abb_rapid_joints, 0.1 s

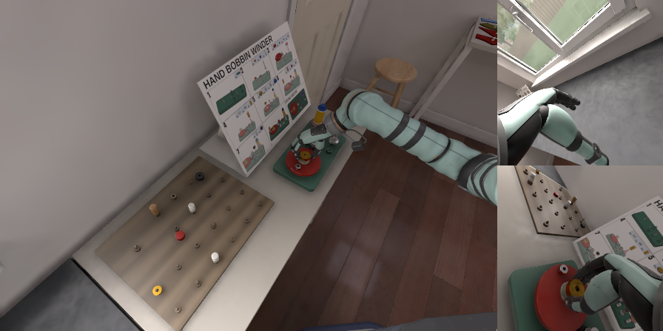R joints -34 31 51 113 89 -82 0, 186 -581 62, 0 1 -100, 98 -19 0, 24, tips 12 21 104, 20 58 105, 5 58 105. L joints 68 -15 26 106 43 -162 56, 537 159 318, 0 0 -100, -100 0 0, 81, tips 13 10 103, 18 -89 104, 3 -90 105. Torso joints 267. Base. Camera 402 -136 612, -7 -60 -79, -100 8 3
T_ROB_R: MoveAbsJ [-33.7,30.7,50.9,113.3,89.3,-81.9,0.2], vmax, fine, tool0;
T_ROB_R: g_MoveTo 24.2;
T_ROB_R: Set_thumb [12.0,20.8,104.2];
T_ROB_R: Set_index [19.7,57.6,105.0];
T_ROB_R: Set_middle [5.1,57.5,104.8];
T_ROB_L: MoveAbsJ [67.8,-15.2,25.7,106.2,42.5,-161.7,56.3], vmax, fine, tool0;
T_ROB_L: g_MoveTo 80.6;
T_ROB_L: Set_thumb [12.8,10.3,103.3];
T_ROB_L: Set_index [17.8,-89.0,104.3];
T_ROB_L: Set_middle [3.4,-89.5,105.3];
Set_torso [266.6];
Set_base [0.0,0.0,0.0];

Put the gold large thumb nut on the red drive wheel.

T_ROB_R: MoveAbsJ [-31.0,24.8,49.7,121.6,68.2,-85.1,29.6], vmax, fine, tool0;
T_ROB_R: g_MoveTo 9.5;
T_ROB_R: Set_thumb [13.7,27.8,102.4];
T_ROB_R: Set_index [19.5,55.0,104.4];
T_ROB_R: Set_middle [5.3,55.2,104.1];
T_ROB_L: MoveAbsJ [67.9,-15.2,25.7,106.1,42.5,-161.7,56.4], vmax, fine, tool0;
